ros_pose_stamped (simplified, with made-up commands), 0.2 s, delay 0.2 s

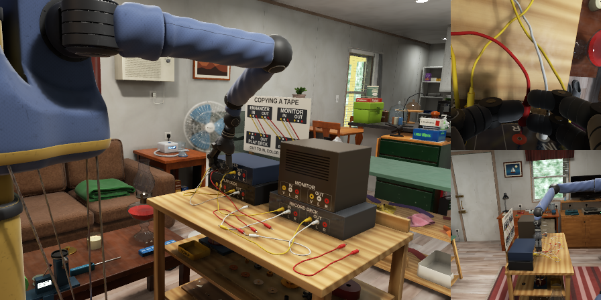R 852 -4 925, 2 30 -95, 13 95 30, 3, tips 0 -14 159, 15 11 160, -15 11 160. Base. Camera -414 -1041 1319, 77 61 -18, 62 -78 3
pose: {position: {x: 0.8520, y: -0.0042, z: 0.9250}, orientation: {x: 0.067, y: 0.986, z: 0.151, w: 0.000}}
gripper: {position: 0.0025}
thumb: {thumb_x: 0.0000, thumb_y: -0.0139, thumb_z: 0.1590}
index: {index_x: 0.0152, index_y: 0.0109, index_z: 0.1600}
middle: {middle_x: -0.0152, middle_y: 0.0113, middle_z: 0.1602}
base: {forward: 0.0000, left: 0.0000, turn_left: 0.000}

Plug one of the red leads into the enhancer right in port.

pose: {position: {x: 0.8581, y: -0.0063, z: 0.9253}, orientation: {x: 0.066, y: 0.987, z: 0.150, w: 0.003}}
gripper: {position: 0.0000}
thumb: {thumb_x: 0.0000, thumb_y: -0.0061, thumb_z: 0.1546}
index: {index_x: 0.0152, index_y: 0.0052, index_z: 0.1568}
middle: {middle_x: -0.0152, middle_y: 0.0045, middle_z: 0.1570}
base: {forward: 0.0000, left: 0.0000, turn_left: -0.001}
